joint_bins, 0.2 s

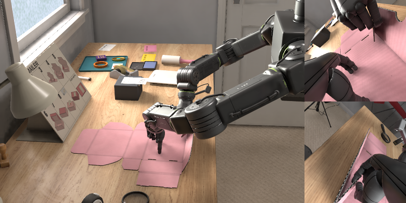R joints 48 38 -72 107 68 -64 -24, 412 -54 793, -1 -14 -99, 8 99 -14, 0, tips 5 36 88, 17 40 91, 5 38 53, -9 36 47, -18 35 43. L joints 67 29 -97 81 96 -37 -38, 509 26 764, 0 -1 -100, -18 98 -1, 61, tips 12 -2 104, 19 -75 105, 5 -76 105, -8 -34 55, -18 -33 49. Torso joints 701. Base. Camera 286 1382 1590, 16 -89 -43, -99 -17 -2

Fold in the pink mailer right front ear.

128 128 128 128 128 128 128 0 128 123 132 127 133 132 128 127 130 128 128 129 128 128 129 128 128 128 128 128 128 128 187 128 128 128 128 128 128 128 128 128 128 128 128 128 128 128 128 128 128 128
